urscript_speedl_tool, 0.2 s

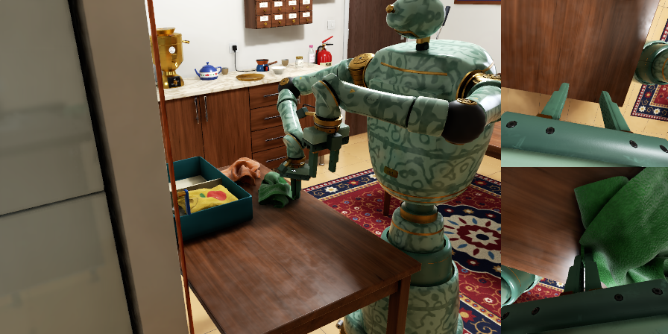R 135 723 1453, 0 100 0, -90 0 44, 4. L 166 450 1044, -5 99 12, 89 -1 46, 51. Base. Camera 1520, -2 38 92, 100 5 0

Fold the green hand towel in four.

speedl(in_tool([0.023, 0.011, -0.096, 0.07, 0.04, 0.00]), a=5) # right
rq_move(245) # right
speedl(in_tool([-0.012, 0.010, 0.006, -0.02, 0.12, 0.00]), a=5) # left
rq_move(138) # left
set_base([0.000, 0.000, 0.00])
